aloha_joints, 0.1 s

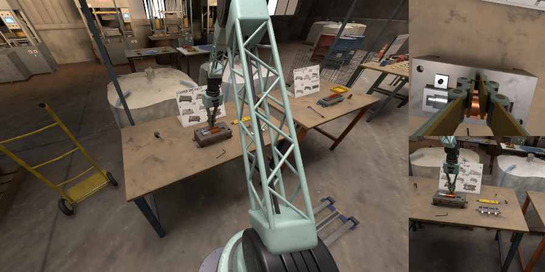R joints 18 46 94 0 40 -19, 830 -252 115, 0 0 -100, 2 -100 0, 7. Torso joints 189. Base. Camera 56 174 775, 67 -32 -67, -43 -90 0
[0.305, 0.807, 1.633, 0.001, 0.702, -0.326, 0.04, 0.189, 0.000, 0.000, 0.000]

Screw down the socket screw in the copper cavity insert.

[0.310, 0.807, 1.634, 0.002, 0.700, 0.043, 0.00, 0.189, 0.000, 0.000, 0.000]
